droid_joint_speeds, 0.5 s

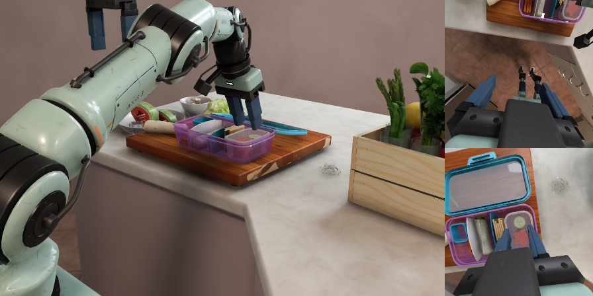R joints -23 67 6 36 -36 65 30, 614 51 119, 35 2 -94, 4 -100 0, 37. L joints -13 10 -1 87 -20 83 15, 382 196 290, 0 0 -100, 0 -100 0, 94. Torso joints 334. Camera -221 -660 443, 69 65 -33, 69 -73 0

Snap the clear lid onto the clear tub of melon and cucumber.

[0.02, 0.05, -0.01, -0.01, -0.01, -0.07, 0.01, 1.00, 0.00, 0.00, 0.00, 0.00, 0.00, 0.00, 0.00, 0.00, 0.000]
